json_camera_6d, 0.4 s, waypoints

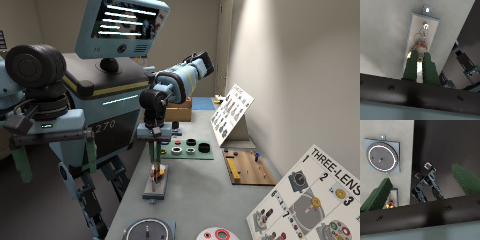R -243 103 434, -1 94 34, -96 9 -27, 110. L -86 133 750, -1 94 34, -100 -2 3, 10. Base. Camera 514, 1 -94 -34
{"right": {"position": [-0.243, 0.103, 0.434], "rotation": [0.285, 0.328, -0.900, -0.958, 0.091, -0.270], "gripper": 0.110}, "left": {"position": [-0.086, 0.133, 0.750], "rotation": [-0.037, 0.336, -0.941, -0.999, -0.024, 0.030], "gripper": 0.010}, "base": [0.000, 0.000, 0.000]}

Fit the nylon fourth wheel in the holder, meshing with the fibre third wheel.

{"right": {"position": [-0.243, 0.103, 0.434], "rotation": [0.285, 0.328, -0.900, -0.958, 0.091, -0.270], "gripper": 0.110}, "left": {"position": [-0.086, 0.146, 0.756], "rotation": [-0.045, 0.337, -0.940, -0.999, -0.019, 0.042], "gripper": 0.000}, "base": [0.000, 0.000, 0.000]}
